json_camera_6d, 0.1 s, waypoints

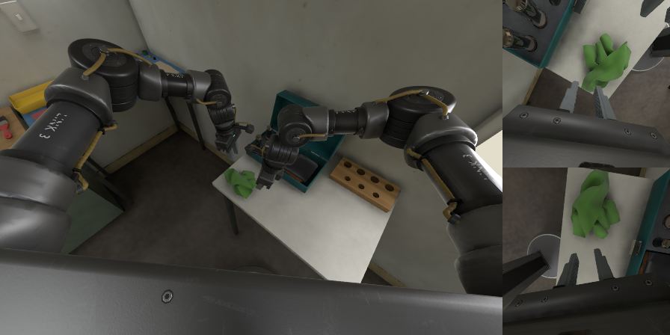R 35 54 669, -23 49 84, 31 -78 54, 30. L -69 -52 735, 13 62 78, -37 76 -54, 30. Base. Head 5 55. Camera 693, 0 -57 -82
{"right": {"position": [0.035, 0.054, 0.669], "rotation": [-0.921, -0.388, -0.025, 0.315, -0.781, 0.540], "gripper": 0.030}, "left": {"position": [-0.069, -0.052, 0.735], "rotation": [0.920, 0.215, -0.328, -0.369, 0.757, -0.539], "gripper": 0.030}, "base": [0.000, 0.000, 0.000], "head": [0.086, 0.960]}

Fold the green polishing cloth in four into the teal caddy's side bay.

{"right": {"position": [0.002, 0.064, 0.685], "rotation": [-0.941, -0.337, -0.036, 0.263, -0.793, 0.549], "gripper": 0.030}, "left": {"position": [-0.098, -0.043, 0.757], "rotation": [0.933, 0.168, -0.319, -0.326, 0.770, -0.549], "gripper": 0.030}, "base": [0.000, 0.000, 0.000], "head": [0.102, 0.959]}
